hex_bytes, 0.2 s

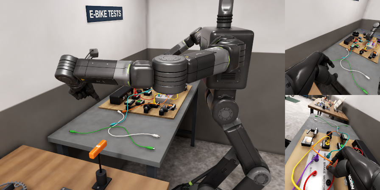R 117 518 1484, 19 96 -19, -70 0 -71, 0, tips 16 38 123, 16 55 125, 7 44 66, -10 41 60, -21 41 54. L -195 308 807, 45 82 36, 63 0 -78, 10, tips 15 -29 124, 15 -65 126, 6 -44 74, -10 -40 65, -22 -39 59. Base. Camera 1421, -1 35 94, 100 2 0

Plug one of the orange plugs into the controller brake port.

8238047A4800800800FFF8008008008008008008007F38158008008007F97F3807800800800800800800E51800800800800800800800800800800800800800800800800800800
